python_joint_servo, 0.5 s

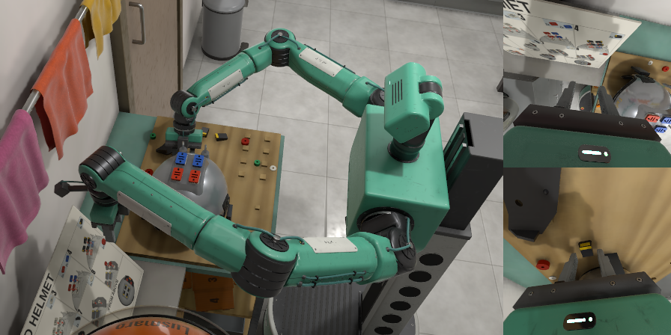R joints 92 36 -102 86 -70 65 -53, 648 -122 48, -6 38 -92, -99 -13 1, 39. L joints 126 32 -124 65 -58 92 26, 705 316 312, 0 0 -100, 4 -100 0, 45. Torso joints 503. Base. Camera 388 966 1350, 3 -66 -75, -98 -15 10
right.servo_j([1.602, 0.621, -1.772, 1.501, -1.214, 1.142, -0.922])
right.gripper.move(0.039)
left.servo_j([2.207, 0.567, -2.172, 1.136, -1.004, 1.607, 0.458])
left.gripper.move(0.045)
torso.move(0.503)
base.move(0.000, 0.000, 0.000)

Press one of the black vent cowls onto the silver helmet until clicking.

right.servo_j([1.582, 0.614, -1.777, 1.497, -1.227, 1.122, -0.922])
